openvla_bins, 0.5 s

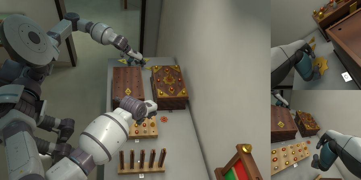R 54 149 1063, -2 67 75, 73 -50 46, 13, tips 24 34 133, 26 82 135, 9 54 93. L 6 -178 1632, -3 67 74, -99 7 -11, 20, tips 24 -30 133, 26 -86 135, 9 -54 93. Base. Camera 1130, 2 -67 -74

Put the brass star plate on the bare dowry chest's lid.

128 128 128 128 128 128 29 128 128 128 128 128 128 128 128 128 126 143 145 128 128 128 42 128 128 128 128 128 128 128 128 128 128 128 128
